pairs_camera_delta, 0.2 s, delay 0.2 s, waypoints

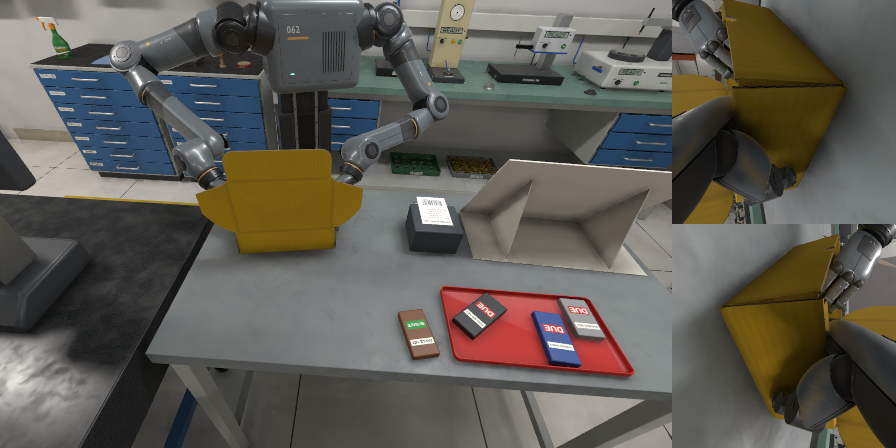R -245 18 805, 6 100 2, 99 -6 10, 4, tips 15 38 121, 25 58 122, 6 59 123, -14 59 120. L -8 6 829, 11 99 -5, 98 -10 15, 4, tips 15 -39 122, 25 -59 123, 6 -61 124, -14 -61 121. Base. Camera 584, 3 -75 -66

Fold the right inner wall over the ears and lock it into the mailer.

R: position x=+4 y=+8 z=+7 rotation rx=-6.4 ry=+0.3 rz=-0.6 grip=-4 thumb thumb_x=+6 thumb_y=+26 thumb_z=-12 index index_x=-1 index_y=-11 index_z=-4 middle middle_x=+0 middle_y=-5 middle_z=-2 ring ring_x=+0 ring_y=-4 ring_z=-2 | L: position x=+1 y=+6 z=+2 rotation rx=-1.7 ry=+0.4 rz=+0.0 grip=-4 thumb thumb_x=+4 thumb_y=-30 thumb_z=-15 index index_x=-1 index_y=+13 index_z=-6 middle middle_x=+0 middle_y=+6 middle_z=-2 ring ring_x=+0 ring_y=+5 ring_z=-2 | base forward=+0 left=+0 turn_left=+0.0
